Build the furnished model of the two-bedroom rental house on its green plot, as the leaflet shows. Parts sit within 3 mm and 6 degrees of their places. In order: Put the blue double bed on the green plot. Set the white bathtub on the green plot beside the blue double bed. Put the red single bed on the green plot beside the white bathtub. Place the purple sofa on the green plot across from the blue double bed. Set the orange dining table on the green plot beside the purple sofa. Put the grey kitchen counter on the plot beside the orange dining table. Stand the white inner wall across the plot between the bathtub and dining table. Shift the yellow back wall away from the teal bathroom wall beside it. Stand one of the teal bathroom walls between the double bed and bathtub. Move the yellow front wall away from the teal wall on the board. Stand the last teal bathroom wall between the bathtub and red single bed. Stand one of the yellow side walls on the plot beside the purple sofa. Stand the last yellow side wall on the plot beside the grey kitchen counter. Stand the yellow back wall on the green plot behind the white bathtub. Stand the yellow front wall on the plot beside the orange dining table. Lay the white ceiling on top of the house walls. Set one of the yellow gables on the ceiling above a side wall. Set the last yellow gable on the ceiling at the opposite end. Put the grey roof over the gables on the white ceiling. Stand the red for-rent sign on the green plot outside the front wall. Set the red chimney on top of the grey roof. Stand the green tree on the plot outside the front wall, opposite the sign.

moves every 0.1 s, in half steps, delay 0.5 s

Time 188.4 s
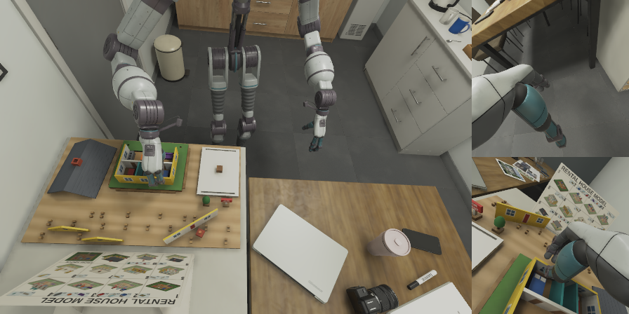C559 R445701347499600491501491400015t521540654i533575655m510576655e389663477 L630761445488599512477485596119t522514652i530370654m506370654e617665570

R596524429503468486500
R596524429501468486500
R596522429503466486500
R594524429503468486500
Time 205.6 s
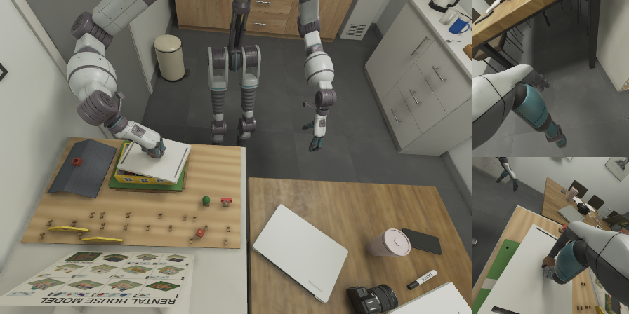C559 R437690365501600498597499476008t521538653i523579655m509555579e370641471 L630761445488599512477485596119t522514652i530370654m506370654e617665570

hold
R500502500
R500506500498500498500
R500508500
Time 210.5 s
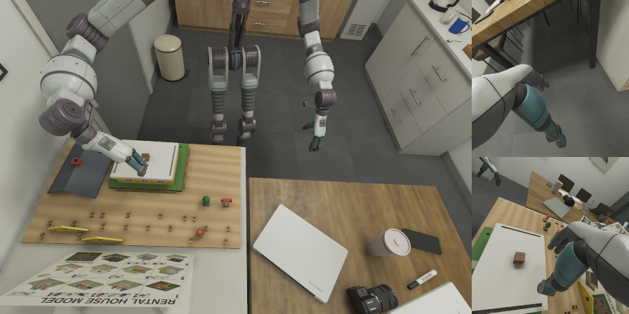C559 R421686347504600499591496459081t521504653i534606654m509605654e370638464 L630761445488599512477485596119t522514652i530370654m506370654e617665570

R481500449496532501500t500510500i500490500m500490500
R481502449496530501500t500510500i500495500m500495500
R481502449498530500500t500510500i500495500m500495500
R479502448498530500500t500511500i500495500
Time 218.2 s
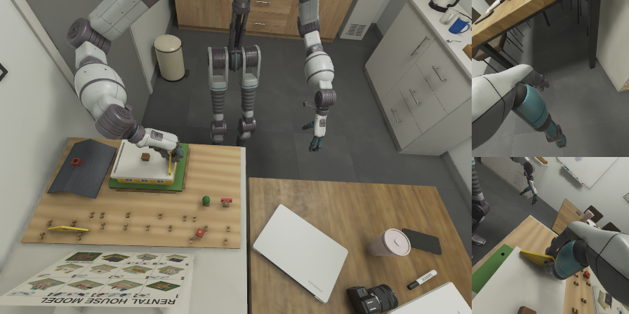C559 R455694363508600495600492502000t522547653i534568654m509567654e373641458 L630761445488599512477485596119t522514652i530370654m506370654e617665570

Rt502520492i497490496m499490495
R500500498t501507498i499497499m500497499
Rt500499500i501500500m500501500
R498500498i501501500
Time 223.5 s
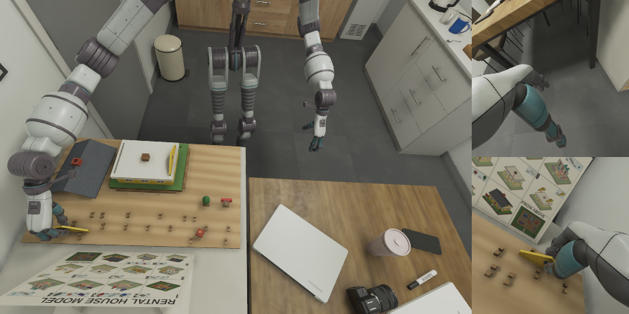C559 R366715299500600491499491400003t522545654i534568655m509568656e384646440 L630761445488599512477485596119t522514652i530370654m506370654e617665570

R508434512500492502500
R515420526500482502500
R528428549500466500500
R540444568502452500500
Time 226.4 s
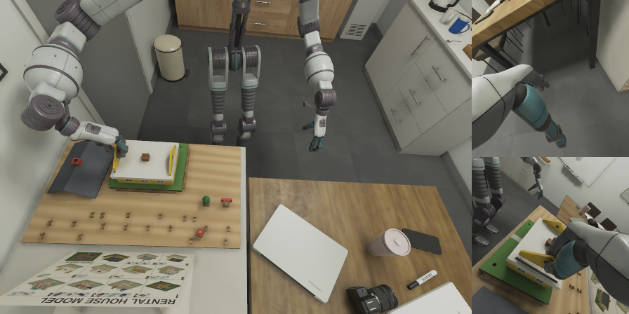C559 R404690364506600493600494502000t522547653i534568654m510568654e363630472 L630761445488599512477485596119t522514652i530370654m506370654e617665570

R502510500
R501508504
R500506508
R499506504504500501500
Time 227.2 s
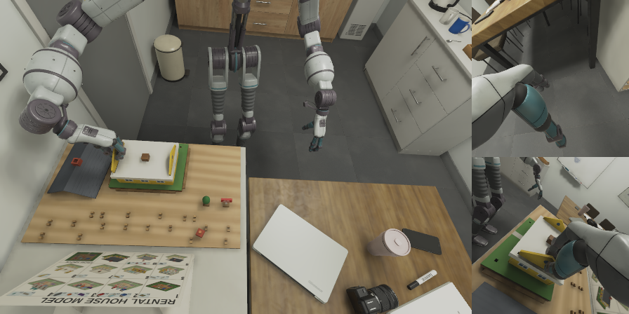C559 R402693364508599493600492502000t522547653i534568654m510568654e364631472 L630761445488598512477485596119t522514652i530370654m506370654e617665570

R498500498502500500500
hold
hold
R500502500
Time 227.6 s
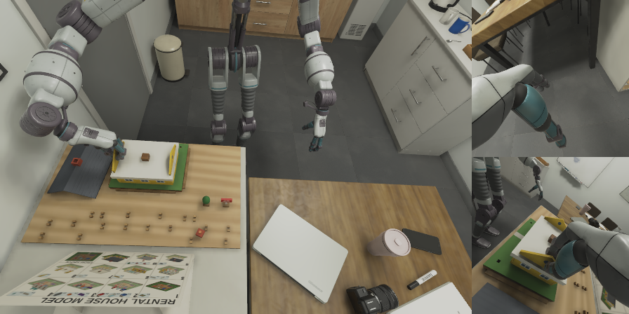C559 R402694364508600497600492501000t522547653i534568654m510568654e364631469 L630761445488598512477485596119t522514652i530370654m506370654e617665570

R502502502
hold
Rt503520492i498490496m498491495
Rt501507498i499497499m499497499
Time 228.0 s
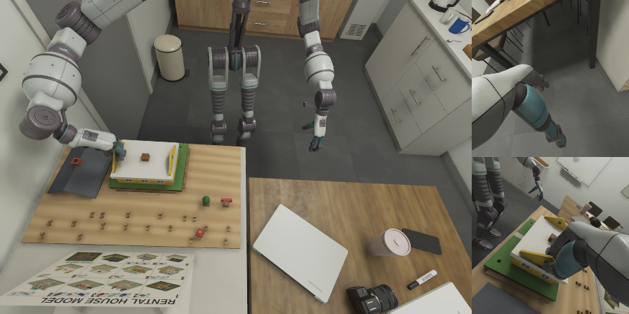C559 R402695363508600500600492501000t522547653i534568654m510568654e364631467 L630761445488598512477485596119t522514652i530370654m506370654e617665570

R498500498t500499500i500501500m501500500
Rm501500500
R500500498i500501500m500501500
Rt500500499
Rt500498500i500503500m500503500
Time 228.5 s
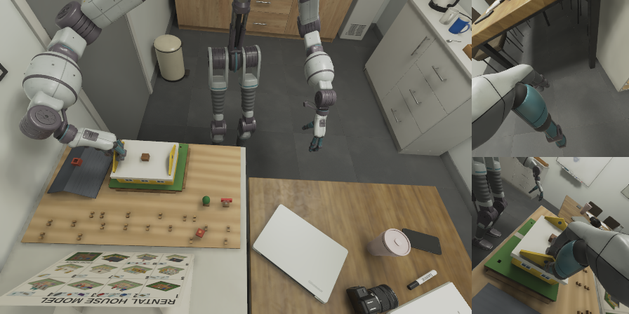C559 R402695363508600499600492501000t522547653i534568655m509568654e364631468 L630761445488598512477485596119t522514652i530370654m506370654e617665570

R500498500t500494500i500506499m500507499
R500492500i500505500
R500472502t500498500m500503500
R500452502e485474503
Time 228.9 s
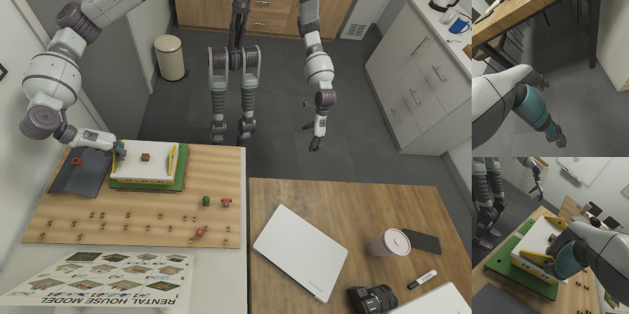C559 R402695363508600499600492501004t522545653i534570655m509570655e364631468 L630761445488598512477485596119t522514652i530370654m506370654e617665570

R500440502
R500442502
R500462500
hold
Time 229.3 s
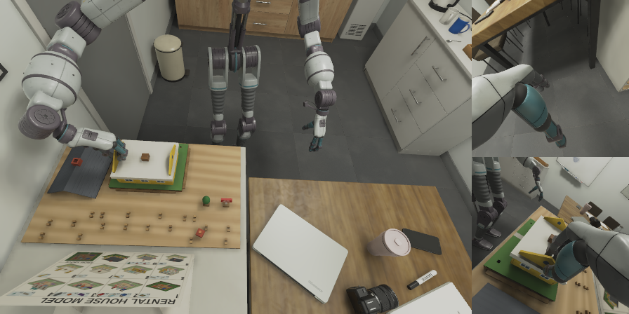C559 R402694363508600499600492501015t522540653i534575654m509576654e364631468 L630761445488599512477485596119t522514652i530370654m506370654e617665570

hold
hold
hold
Rt499494502i500508502m499496497
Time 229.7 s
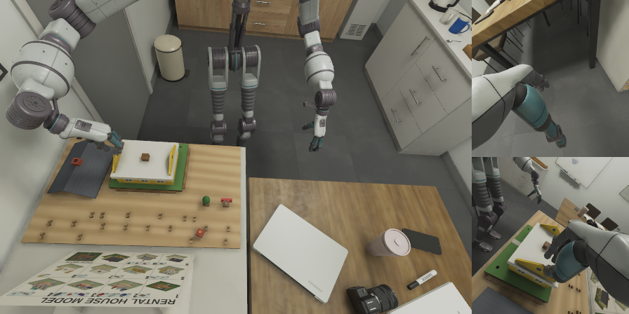C559 R402682364508600499600492501015t522541653i534576655m510576654e361625468 L630761445488599512477485596119t522514652i530370654m506370654e617665570

Rt499478504i498525504m498483482
Rt500463502i493541501m498477460
Rt501459498i489541496m499485449
Rt500467495i491527494m501497462
Ri495512496
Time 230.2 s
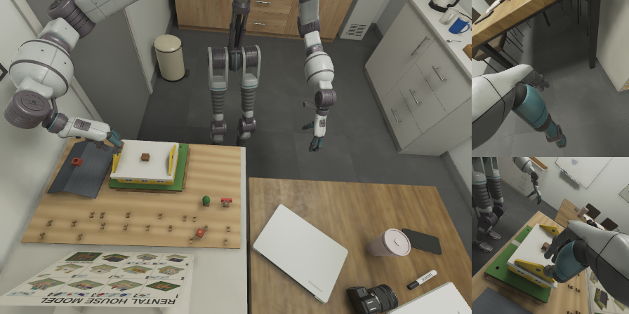C559 R402681363508600499600492501015t522541653i534576655m510576654e361625468 L630761445488599512477485596119t522514652i530370654m506370654e617665570

Rt500492498m501501494
hold
R500500500500502500500t500501501i499498501m500500499
R496498501500510500500t500505501i499494501
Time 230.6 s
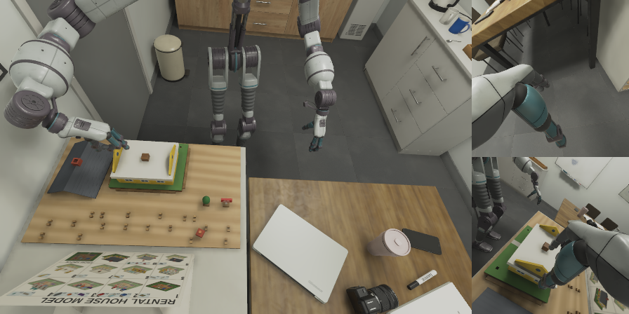C559 R402681363508600499600492501068t522499655i525623655m507552604e361625468 L630761445488599512477485596119t522514652i530370654m506370654e617665570

R490494500502520500500t500508501i500491501
R484494500502538500500t500510501i500491500
R478496499504552501500t500511501i500491500
R475498503504558501500i500490500
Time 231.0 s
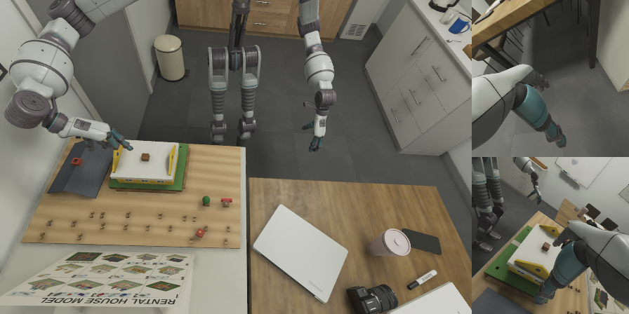C559 R402681363508600499600492501084t521486652i522627654m508554593e361625468 L630761445488599512477485596119t522514652i530370654m506370654e617665570

R473498500502560500500i500490500
R473504500502562498500t500502498i500489500
R474506498504562499500t500506499i500490500
R473508500504562499500t500509500i500490500
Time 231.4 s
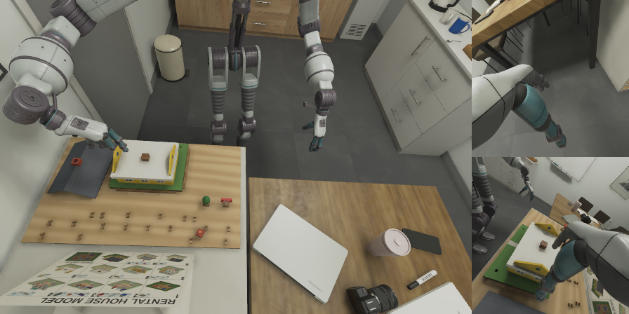C559 R400680363508600499599492485072t521493653i522617655m508554593e361626473 L630761445488598512477485596119t522514652i530370654m506370654e617665570

R473510500502562500500t500510500i501490500
R473514500502562500500t500511500i501489500
R473514500502562498500t500511500i500495500
R473514500502562498500t500511500i500496500
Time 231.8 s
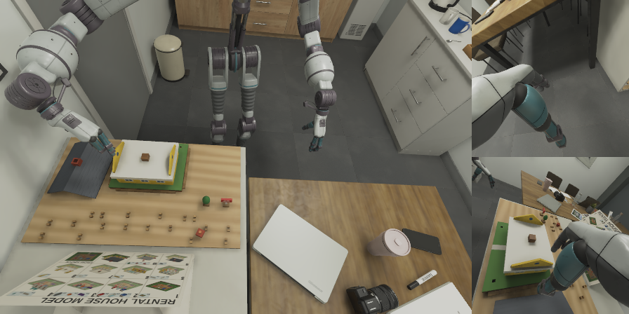C559 R394680363508600499583493444056t522502654i522604655m508554593e363631486 L630761445488598512477485596119t522514652i530370654m506370654e617665570

R476514499502562498500t500510500
R474514498500562498500t500501500i500496500
R473514500500562498500t501508499i502488498m500500497
R473514500500562498500t500502500i499500500m500501500
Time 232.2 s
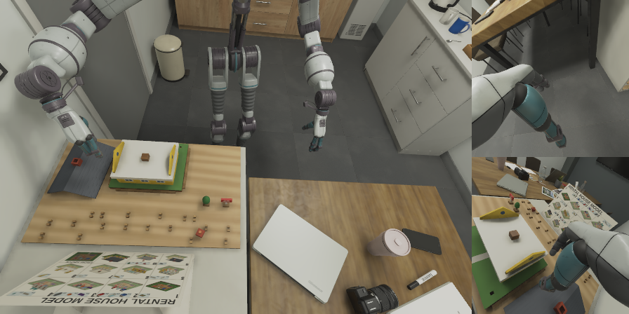C559 R388682363509600499549495413038t522514653i522591655m508554593e366635497 L630761445488599512477485596119t522514652i530370654m506370654e617665570

R474514498500562498500i500502500m500500501
R474514498502562498500t499501500i499506501
R475514501502562498500
R476514499500562498500
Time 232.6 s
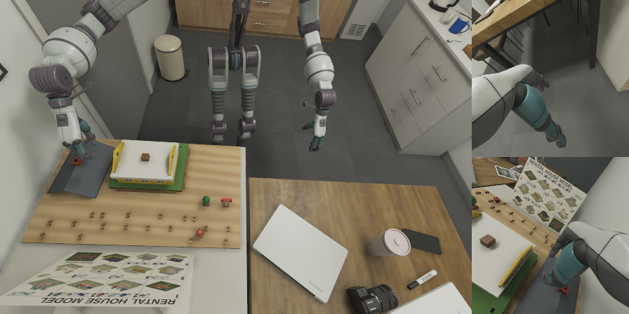C559 R382685363511599496500496400025t521525653i523586655m508554593e373644505 L630761445488599512477485596119t522514652i530370654m506370654e617665570

R476514499500562500500
R474514498500562500500
R476514499500562498500
R476514499500562498500
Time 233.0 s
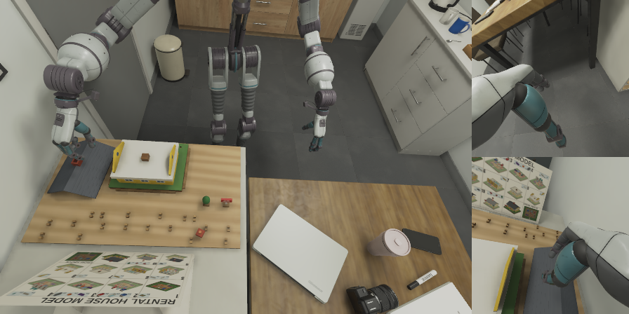C559 R376688363511599492461497408021t522528653i523585655m508554593e380653505 L630761445488599512477485596119t522514652i530370654m506370654e617665570

R476512499500562500500
R476514499498562500500e545536444
R478516499498562500500e544530442
R478522499500558500500
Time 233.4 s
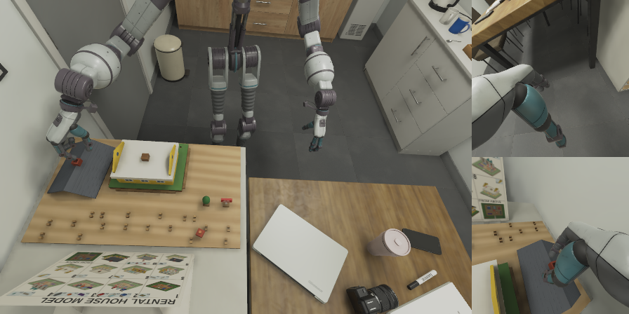C559 R371690363509599487424499435021t521529653i523587655m508554593e392665500 L630761445488599512477485596119t522514652i530370654m506370654e617665570

R480524498500550500500
R488532497502534500500
R497532497502518502500
R500522500502508502500
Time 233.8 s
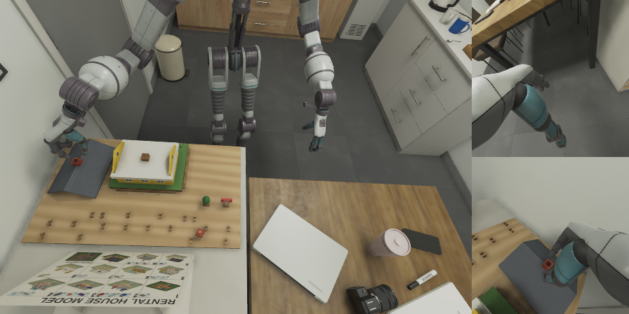C559 R365693363505598482403500475021t521529653i523587655m508554593e403674489 L630761445488599512477485596119t522514652i530370654m506370654e617665570

hold
R500500500
hold
hold
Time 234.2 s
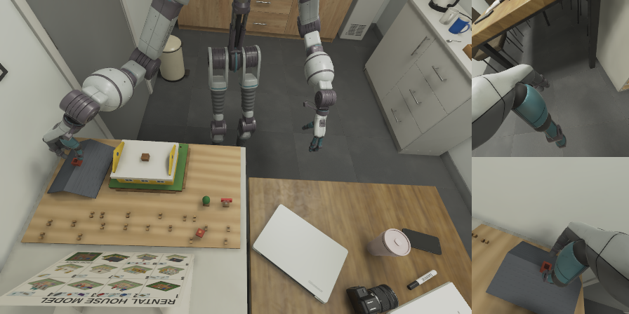C559 R360698363500598480400501510021t521529653i523587655m508554593e411679479 L630761445488598513477485596119t522514652i530370654m506370654e617665570

R500510500
R500518500
R500524502
R500520500t500502500i500497500
R500516500t500505500i500494500
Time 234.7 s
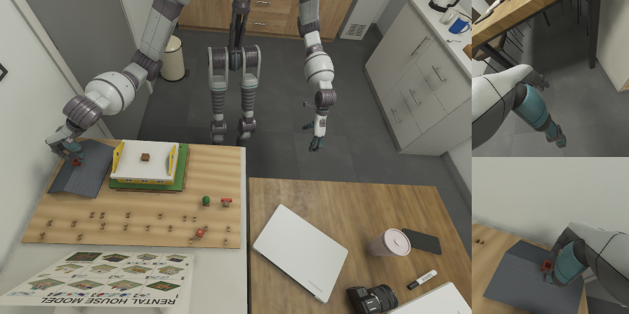C559 R360701363498598481401500513021t521529653i523587655m508554593e412679478 L630761445488599512477485596119t522514652i530370654m506370654e617665570

R500512500t500505500e497500503
R500508500t500504500i501494500
Rt500504500i501494500
Ri501494500
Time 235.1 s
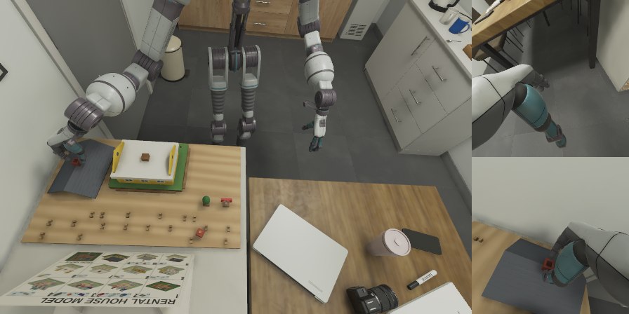C559 R360705363498598481401500513020t521529653i523587655m508554593e414680479 L630761445488598512477485596119t522514652i530370654m506370654e617665570

Rt500500499i500497499
Rt501506498i501493497m500500498
Rt501513497i502487496m500499496
R500496500t502517496i503485495
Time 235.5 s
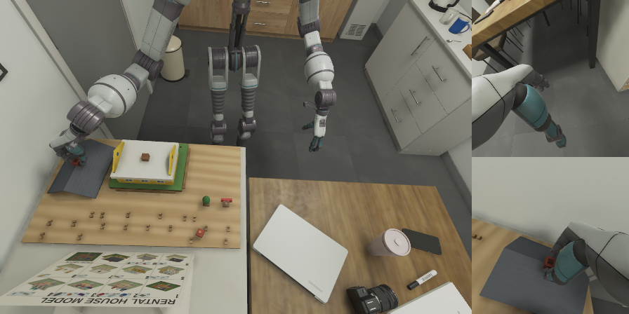C559 R360707363498598481401500513012t521535653i523580655m508554593e413680480 L629761445488598512477485596119t522514652i530370654m506370654e617665570

R500480500m500500496
R500456500i502485495m500500496
R500422500m500500496e479488485
R504392501500498500500m500500496e470480479
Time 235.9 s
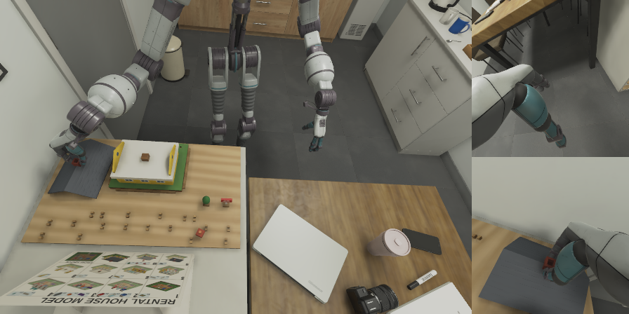C559 R360707363498598481401500513011t521534653i524577655m508554593e413680480 L630761445488599512477485596119t522514652i530370654m506370654e617665570

R516382502500488500500e465478484
R534388503500476498500m500500496e464478494
R556404504502460498500e465480511
R573414504500448498500m500501497e469482520
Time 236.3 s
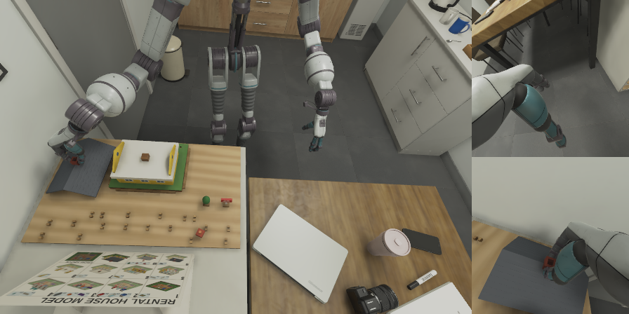C559 R360703363498598481401500513009t521536653i524577655m508554587e413680479 L630761445488599512477485596119t522514652i530370654m506370654e617665570

R579440503500442500500e475486531
R581466504500440498500e482490537
R584486502500440498500m500501499e487492540
R584498502500440498500e488492543
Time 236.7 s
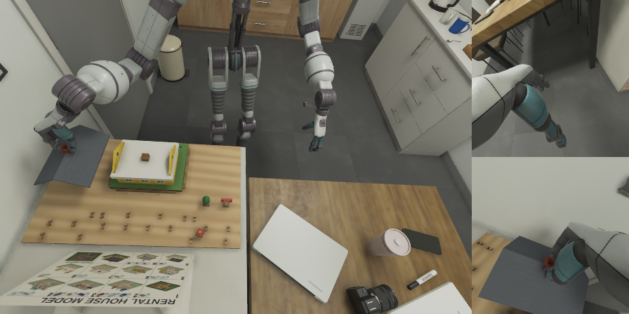C559 R364680363499598480400500505009t521536653i524576654m508554583e406676476 L629761445488598513477485596119t522514652i530370654m506370654e617665570

R584506502500440498500e488492543
R584506502498440498500e485488538
R584508502498440498500
R584510502498440498500
